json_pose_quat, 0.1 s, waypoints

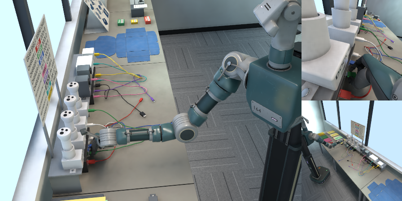R 552 -564 41, 39 -26 -88, -57 -82 0, 6, tips 9 33 122, 16 63 126, 6 45 62, -10 43 56, -22 42 51. Base. Camera 995 636 1168, -45 -69 -57, -82 58 -5
{"arm": {"position": [0.552, -0.564, 0.041], "rotation": [0.071, 0.927, -0.288, 0.230], "gripper": 0.006, "thumb": [0.009, 0.033, 0.122], "index": [0.016, 0.063, 0.126], "middle": [0.006, 0.045, 0.062], "ring": [-0.010, 0.043, 0.056], "little": [-0.022, 0.042, 0.051]}, "base": [0.000, 0.000, 0.000]}

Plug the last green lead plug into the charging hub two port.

{"arm": {"position": [0.547, -0.561, 0.047], "rotation": [0.071, 0.927, -0.287, 0.232], "gripper": 0.012, "thumb": [0.012, 0.026, 0.123], "index": [0.015, 0.069, 0.125], "middle": [0.006, 0.044, 0.066], "ring": [-0.010, 0.041, 0.060], "little": [-0.022, 0.041, 0.054]}}
